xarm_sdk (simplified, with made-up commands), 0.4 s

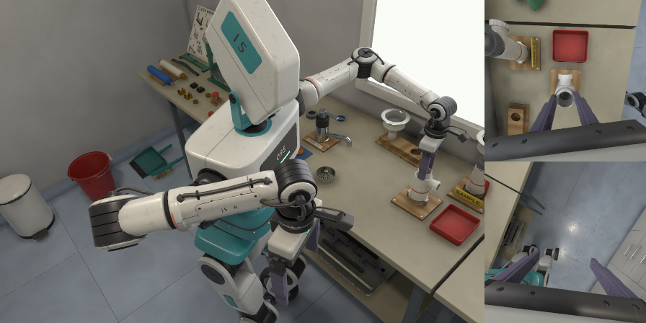R 336 -286 431, 0 0 -100, 0 -100 0, 128. L 472 414 162, 0 0 -100, -16 -99 0, 44. Base. Camera 535 -670 1133, -46 59 -67, 84 53 -11
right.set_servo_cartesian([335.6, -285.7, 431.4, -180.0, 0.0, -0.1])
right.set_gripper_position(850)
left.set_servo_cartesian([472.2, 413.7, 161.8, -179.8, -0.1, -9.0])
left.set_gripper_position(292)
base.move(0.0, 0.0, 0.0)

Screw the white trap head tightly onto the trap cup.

right.set_servo_cartesian([335.7, -286.0, 431.3, -180.0, 0.0, -0.1])
left.set_servo_cartesian([472.2, 412.7, 161.9, -179.8, -0.1, -9.9])
left.set_gripper_position(386)
base.move(-0.1, 0.0, 0.0)
